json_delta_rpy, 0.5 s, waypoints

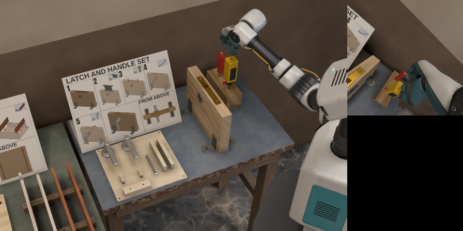R 511 -636 268, 1 0 -100, 82 -57 1, 7, tips 17 31 106, 18 63 108, 6 43 74, -10 40 66, -22 39 59. Base. Camera 5 871 1498, 31 -63 -71, -90 -44 0

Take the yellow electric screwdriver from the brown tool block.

{"arm": {"position": {"x": -10.4, "y": -18.0, "z": -14.3}, "rotation": {"roll": 0.3, "pitch": 0.4, "yaw": -4.9}, "thumb": {"thumb_x": 0.0, "thumb_y": -0.1, "thumb_z": 0.0}, "index": {"index_x": -0.1, "index_y": -0.1, "index_z": 0.8}, "middle": {"middle_x": -0.1, "middle_y": 0.1, "middle_z": 0.2}, "ring": {"ring_x": 0.0, "ring_y": 0.3, "ring_z": -0.4}, "little": {"little_x": 0.2, "little_y": 0.0, "little_z": 0.0}}, "base": {"forward": -0.2, "left": -0.4, "turn_left": 0.0}}
